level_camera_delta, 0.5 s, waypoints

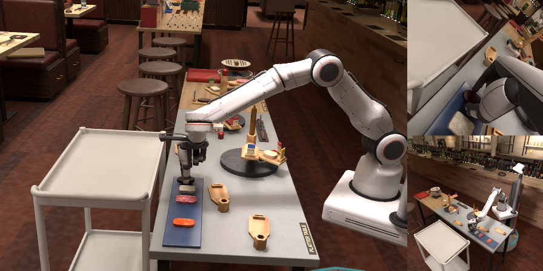R -29 758 1418, 1 100 0, -16 1 99, 17, tips 21 40 176, 21 95 178, 9 62 100, -14 57 90, -30 56 81. Base. Camera 789, 2 39 92, 100 -5 0

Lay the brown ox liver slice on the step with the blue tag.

R504490500499502501485t500507499i500495499m500500493r500501493l500502495 B500500500
